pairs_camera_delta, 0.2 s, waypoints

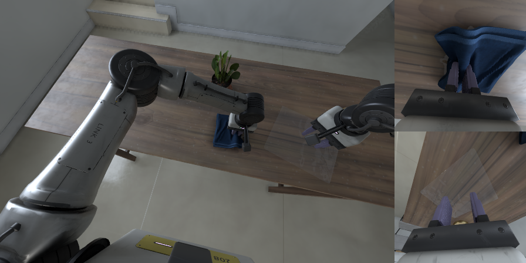R 369 17 438, 0 36 93, -55 -78 30, 40. L 166 -6 590, 0 37 93, -98 -19 7, 11. Base. Camera 570, 0 -36 -93

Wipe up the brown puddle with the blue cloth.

R: position x=+0 y=+0 z=+0 | L: position x=+10 y=-18 z=+8 rotation rx=+0.3 ry=+0.1 rz=-0.2 grip=-4 | base forward=+0 left=+0 turn_left=+0.0
